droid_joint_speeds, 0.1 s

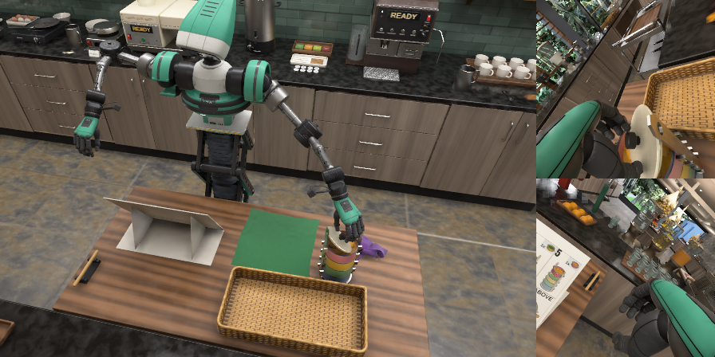R joints 67 111 -70 130 70 -40 34, 401 -402 1137, 18 0 -98, 98 -1 18, 29, tips 15 25 124, 21 69 125, 4 69 125, -12 69 121, -28 71 110. L joints 35 51 -4 63 28 -64 23, 549 634 1042, 6 7 -100, -77 -63 -9, 46, tips 16 -14 125, 21 -75 125, 4 -76 125, -13 -77 121, -29 -80 109. Torso joints 386. Base. Camera 1458 529 2103, -73 -14 -67, -20 98 1

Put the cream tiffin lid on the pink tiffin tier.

[0.00, 0.00, 0.00, 0.00, 0.00, 0.00, 0.00, 0.70, 0.000, 0.000, 0.000, 0.000, 0.000, 0.000, 0.000, 0.000, 0.000, 0.000, 0.000, 0.000, 0.000, 0.000, 0.000, 0.15, -0.04, -0.06, -0.03, -0.05, -0.07, 0.00, 0.54, 0.000, 0.000, 0.000, 0.000, 0.000, 0.000, 0.000, 0.000, 0.000, 0.000, 0.000, 0.000, 0.014, 0.011, 0.010, 0.000, 0.000, 0.000, 0.00]
